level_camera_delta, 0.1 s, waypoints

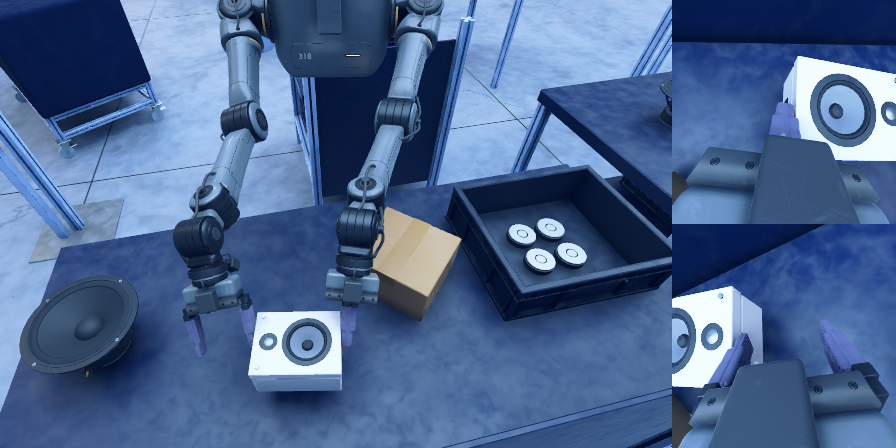R -221 668 316, 19 75 -63, -98 16 -11, 91. L 5 661 322, -12 71 -69, -99 -9 8, 0. Base. Camera 788, -2 73 68, 100 2 0

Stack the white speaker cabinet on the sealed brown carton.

R513476499499497498503 L486475500499503501500 B500500500
